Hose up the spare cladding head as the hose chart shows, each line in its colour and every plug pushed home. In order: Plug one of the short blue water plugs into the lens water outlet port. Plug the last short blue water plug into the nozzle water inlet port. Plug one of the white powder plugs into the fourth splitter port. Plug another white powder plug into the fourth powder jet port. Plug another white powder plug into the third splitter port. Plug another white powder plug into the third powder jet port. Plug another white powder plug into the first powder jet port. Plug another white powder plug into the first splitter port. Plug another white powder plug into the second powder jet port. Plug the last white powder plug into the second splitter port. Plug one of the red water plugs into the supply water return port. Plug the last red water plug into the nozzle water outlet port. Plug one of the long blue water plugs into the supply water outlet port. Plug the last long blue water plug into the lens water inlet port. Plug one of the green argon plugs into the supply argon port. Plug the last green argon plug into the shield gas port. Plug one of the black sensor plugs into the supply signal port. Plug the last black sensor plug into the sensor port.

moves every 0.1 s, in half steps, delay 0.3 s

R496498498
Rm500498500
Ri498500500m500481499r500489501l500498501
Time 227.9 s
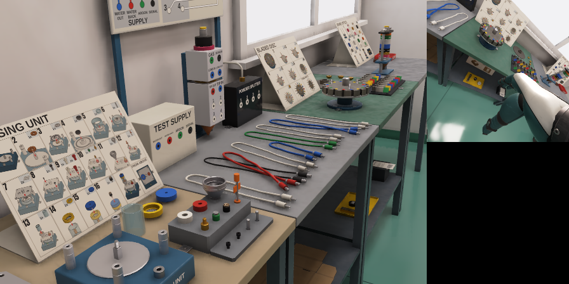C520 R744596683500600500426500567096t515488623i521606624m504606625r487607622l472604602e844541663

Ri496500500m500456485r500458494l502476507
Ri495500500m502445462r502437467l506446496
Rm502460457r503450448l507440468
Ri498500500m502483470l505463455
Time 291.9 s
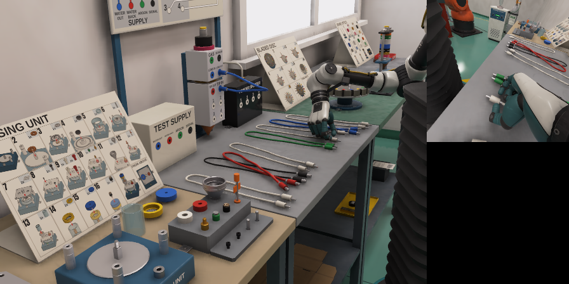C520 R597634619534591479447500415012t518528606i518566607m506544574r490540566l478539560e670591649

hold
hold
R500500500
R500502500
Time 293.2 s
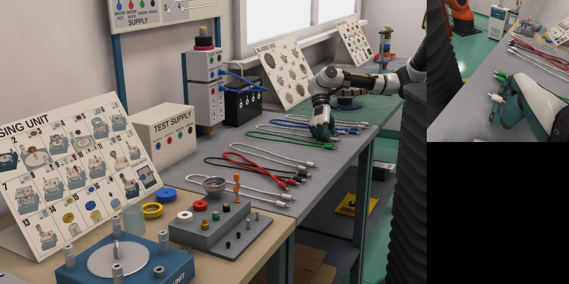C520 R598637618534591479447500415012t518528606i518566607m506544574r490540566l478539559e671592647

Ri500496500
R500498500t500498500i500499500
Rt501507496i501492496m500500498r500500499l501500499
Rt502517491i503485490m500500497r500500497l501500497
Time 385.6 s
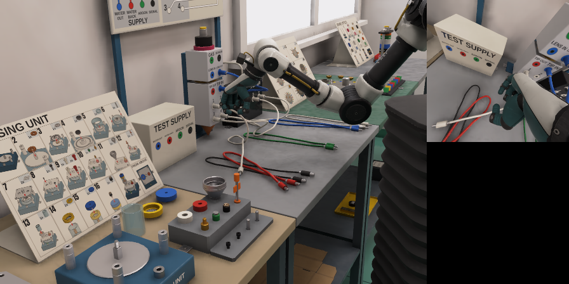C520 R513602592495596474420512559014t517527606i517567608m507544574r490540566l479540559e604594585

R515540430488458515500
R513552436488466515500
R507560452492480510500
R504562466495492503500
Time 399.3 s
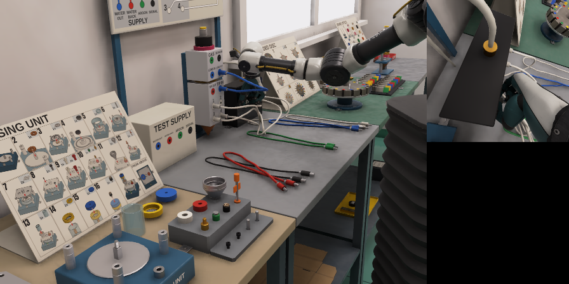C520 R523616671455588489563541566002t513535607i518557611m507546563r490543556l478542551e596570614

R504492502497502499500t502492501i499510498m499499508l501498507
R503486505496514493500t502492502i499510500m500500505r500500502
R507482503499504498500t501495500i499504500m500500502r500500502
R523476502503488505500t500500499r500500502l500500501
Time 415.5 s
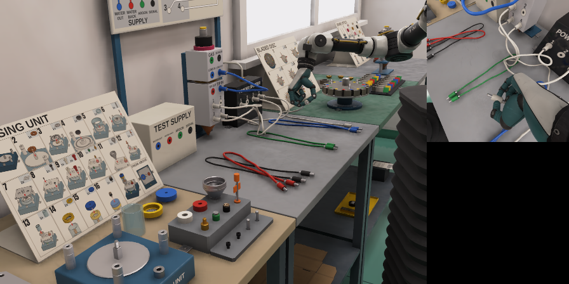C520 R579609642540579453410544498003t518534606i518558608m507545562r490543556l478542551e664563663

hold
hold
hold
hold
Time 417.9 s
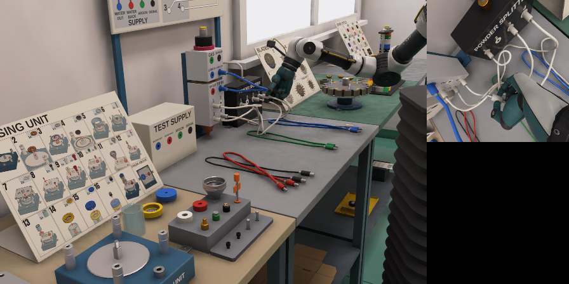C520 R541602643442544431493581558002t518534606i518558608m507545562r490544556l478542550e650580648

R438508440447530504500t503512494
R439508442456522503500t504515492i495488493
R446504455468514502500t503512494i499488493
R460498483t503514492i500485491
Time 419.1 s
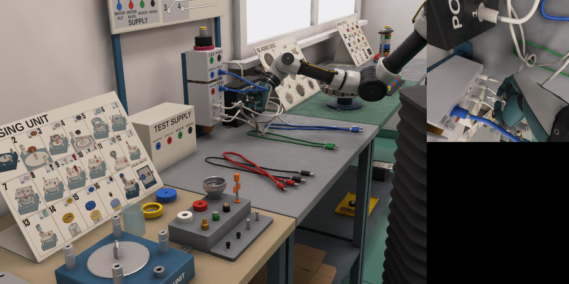C520 R515604630417503444502600503001t516535606i519557608m507544561r490544556l478542550e632588629

R494498502497498495500
R477500513491494482500
R467498519487492477500
R466494518
R474494515
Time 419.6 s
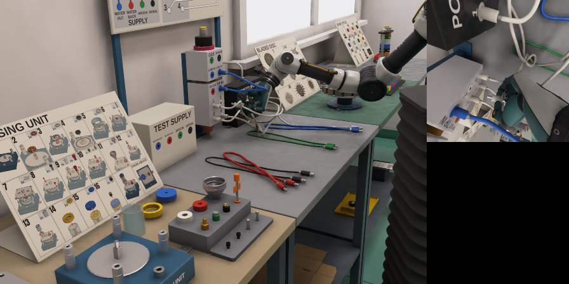C520 R515604630417504444504600502001t516535606i519557608m507544561r490544556l478542550e630587629

R482494509
R489492505
R491494504500500500500
R492496503
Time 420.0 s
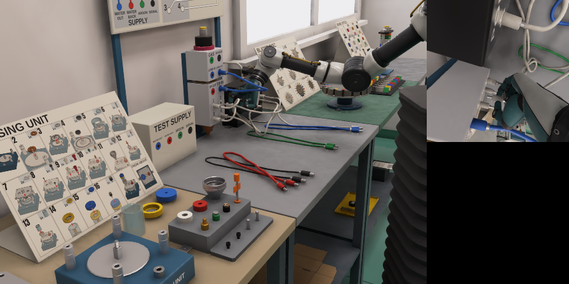C520 R508604635421509440514599497001t515535606i519557608m507544562r490544556l478542550e617578628

R492494503
R494496502
R494496499500502500500
hold
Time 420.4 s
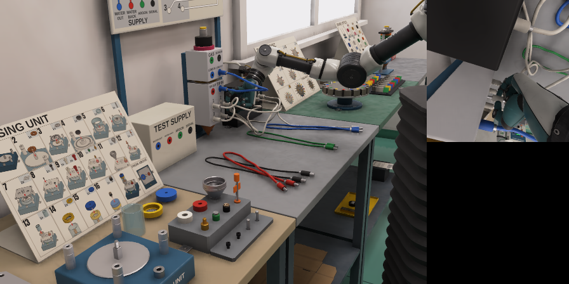C520 R506604636421509440514599496001t515535606i519557608m507544562r490544556l478542550e614575628

hold
R497492499499500498500
R494492502497500495500
R492492503497502495500
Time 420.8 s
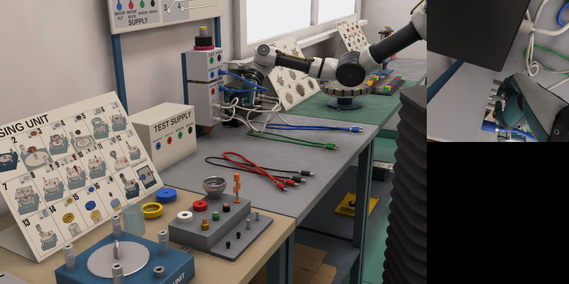C520 R505604637421509440514599496000t514535606i519557608m507544562r490544556l478542550e613574628

R491492504497502495500
R489492505497502492500
R487490506497502492500
R486490507496500493500
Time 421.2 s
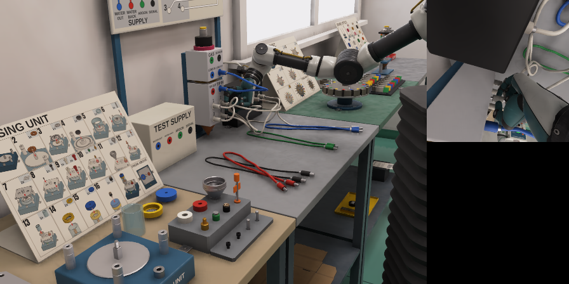C520 R504604637421510440517598494000t514536606i519557608m507544562r490544556l478542550e611572627

R484490508496500493500
R484490508497502495500
R488490503
R491490504502502499500
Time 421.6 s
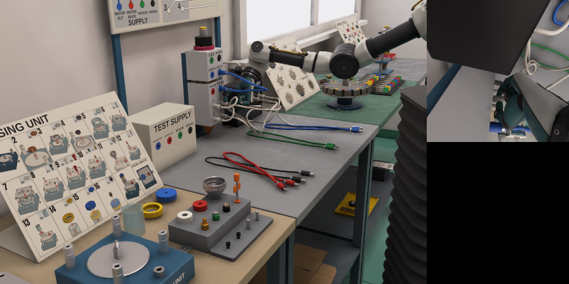C520 R503604638421512439523597491000t512536605i519557608m507544562r490544556l478542550e606566627

hold
R491492504501500502500
hold
hold
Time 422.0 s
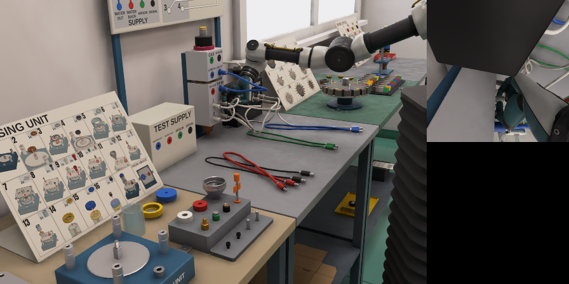C520 R502604638421514440526596488000t512536605i519557608m507545562r490544556l478542550e603561626

R497494502506500508500t509522486l500500501
R502496499511500517500t508516491i503483489m500500503r500499502l500499501
R505496497511500517500t506505498i500496497m499500507r500497506l501499503
R505496497509500513500t505496502i499505500m499499508r500498506l501498507
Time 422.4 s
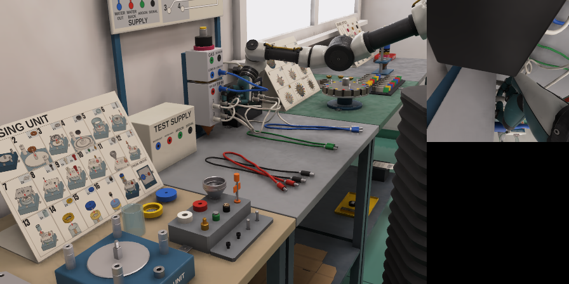C520 R502604638422514439526596488000t512536605i519557608m507545562r490544556l478542550e602561626

R504498502500500500500t504494502i499506500m499500507l500498505
R504498509491500487500t503494502i499505500m500501509r500500502l500499504
R510496515496500493500t502496499m500501509r500500502l500500504
R523496516506500508500t500499499m499501508r500500502
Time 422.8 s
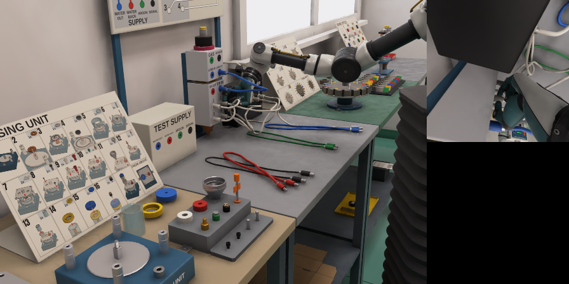C520 R503603638420510440516599495002t515534606i518560608m507543567r490541561l479540554e610571627

R549498515506500513500t501500499m499502505r500500502
R572492510505498511500t499495500i498505499m499502502l501500500
R579476510516484513500t498486504i496518503r500499501
R575458512529466522500t498482512i495531515m500501500r500499501
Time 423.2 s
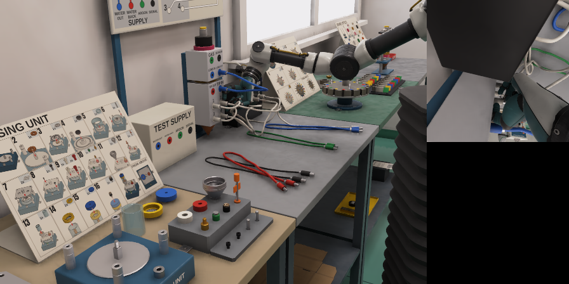C520 R505604641421511440518598494011t518529607i518566608m507543577r490541564l478539560e610570629

R571456513537456526500t498480516i496530515m500500498
R568466512538452528500t500486512i501509509m500499497
R564476510535452527500t500494506i502494503m500499497
R563482508535450527500i502491501
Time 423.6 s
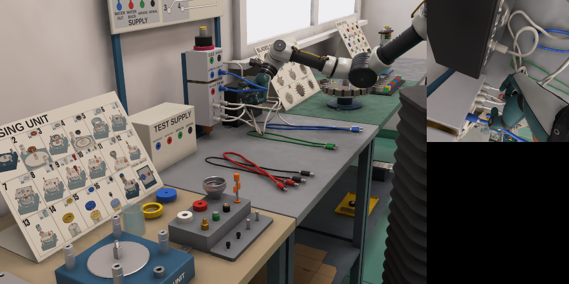C520 R520600644427510432507599507034t516516612i514585616m506545578r490540565l479540560e629578640

R560488508534450525500t500499500
R559492506531450525500t499498500
R560496503529448526500
R559496502529448526500
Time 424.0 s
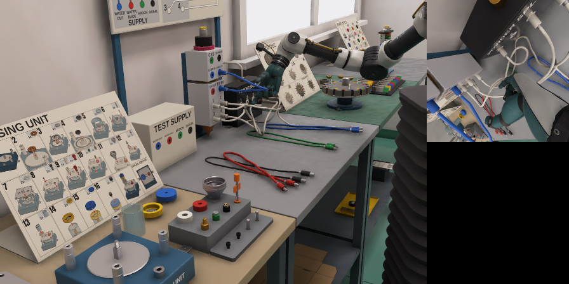C520 R535595646452519414480592532050t516504625i514593625m506544575r490540566l479539560e641574650

R559498502528448524500
R557500503526448524500
R556502501524446525500
R558502500522446526500
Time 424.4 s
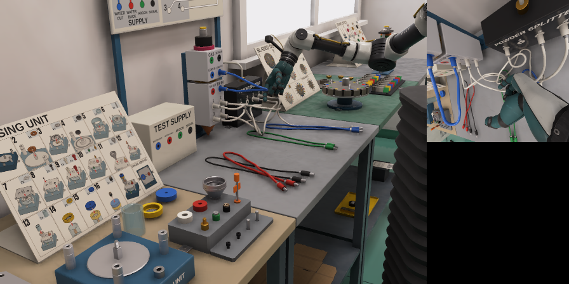C520 R547595647478532408453579539051t515502625i515591625m506544575r490540566l479539560e650568658

R558502500521446524500
R555504499519446525500
R555506499517444525500
R557506498517444525500
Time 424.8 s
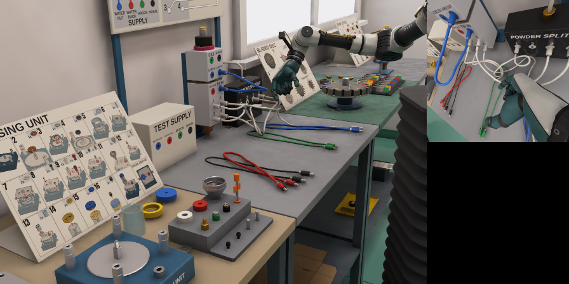C520 R563597648510550414423559525051t515502625i515591625m506544575r490540566l479539560e657560663

R557506498517444525500
R557506498514444524500
R557508498510442522500
R557510498510442522500
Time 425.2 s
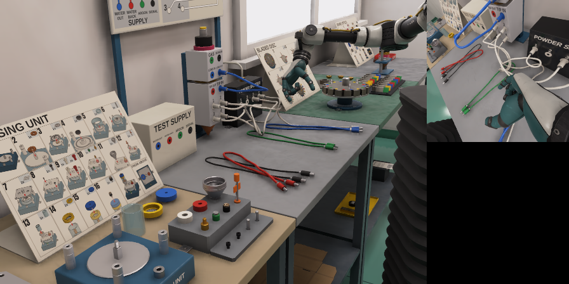C520 R575599649532565431409541497051t515502625i515591625m506544575r490540566l479539560e662552667

R555510497507442522500
R555510497504442521500
R557512498502440521500
R557514498499440520500
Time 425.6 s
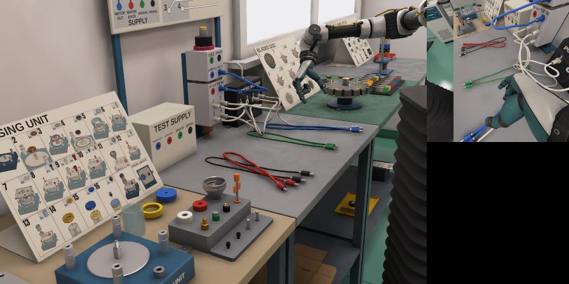C520 R588602650544577454412527460051t515502625i515591625m506544575r490540566l479539560e665542670

R558518497496442519500
R561520498495442518500
R561524498492442517500
R561532498490444517500
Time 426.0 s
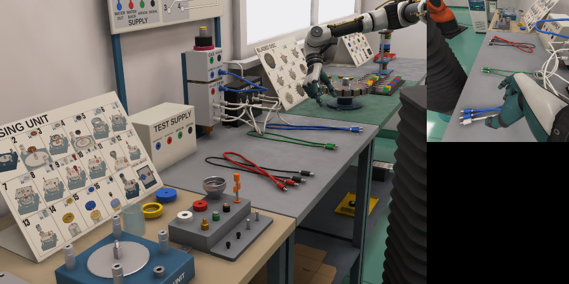C520 R600606650547585476435515426051t515502625i515591625m506544575r490540566l479539560e665535671

R554546498492456513500
R545556496494472509500
R528548495
R514534496
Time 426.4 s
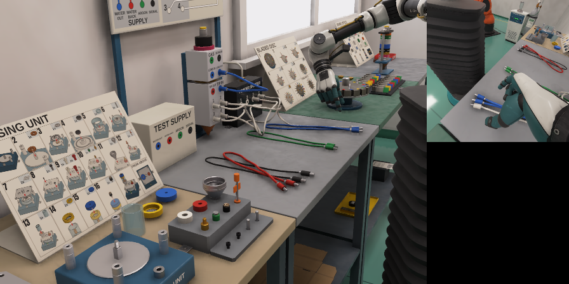C520 R613613651542590490471503404051t515502625i515591625m506544575r490540566l479539560e664530671

R504516495502502499500
hold
hold
hold
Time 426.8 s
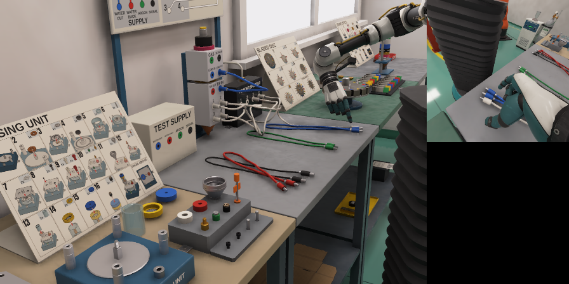C520 R619624651540592493483499401051t515502625i515591625m506544575r490540566l479539560e669542670

R512504514500498500500
R522512526500496500500
R524514529
R519512525500498500500
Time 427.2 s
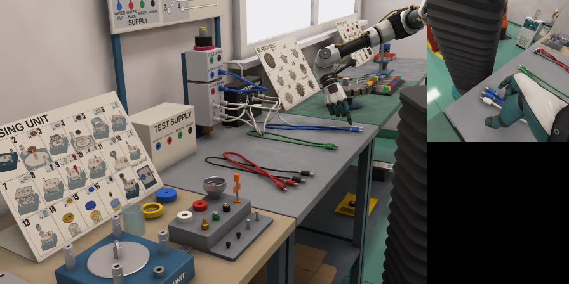C520 R619624650540591493482500402051t515502625i515591625m506544575r490540566l479539560e670543669

R513512515
R504514502
R501512497
R499508496
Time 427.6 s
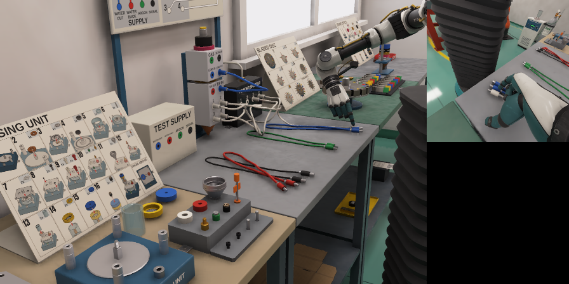C520 R624628657540591493484500401051t515502625i515591625m506544575r490540566l479539560e671543669

R501506497
R500504493i499498501
R499502481i499497501
R497500466i499497501
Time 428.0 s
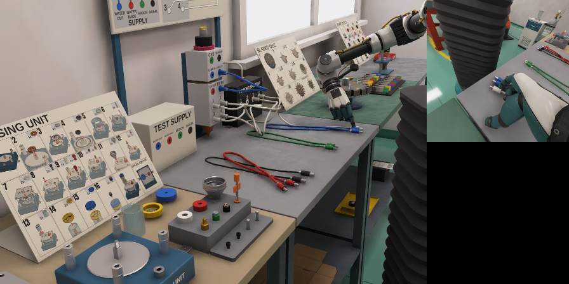C520 R624630657540591493484499401052t515502625i515593625m506544575r490540566l479539560e672549668

R494496456i500499500
R494494456
Ri500501500
Ri500501500
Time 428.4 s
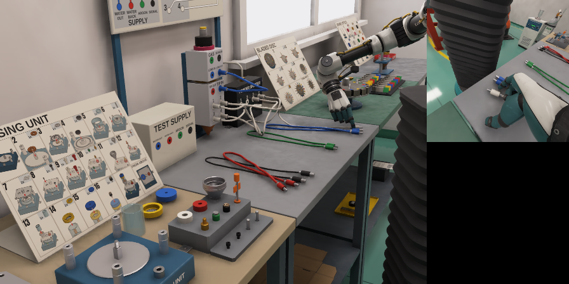C520 R624632653540591493484500401051t515502625i515591626m506544575r490540566l479539560e672550667

hold
R500496500
hold
hold
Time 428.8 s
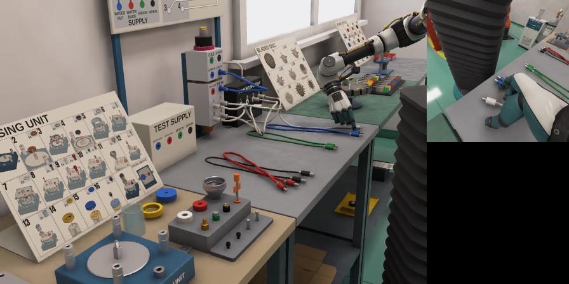C520 R623631648540591494485500401051t515502625i515591626m506544575r490540566l479539560e673550667

hold
hold
R502496499500496500500
R506496498500486500500
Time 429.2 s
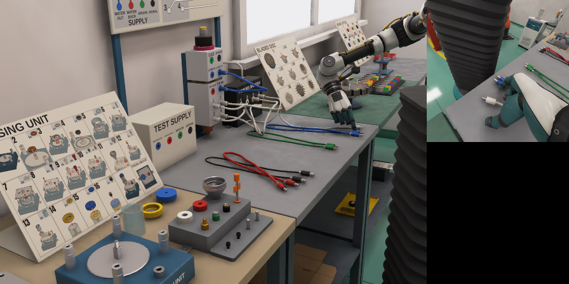C520 R623631648540591493484500401051t515502625i515591626m506544575r490540566l479539560e673550667

R511498495500476500500
R508498494502482499500
hold
R502496499500498500500
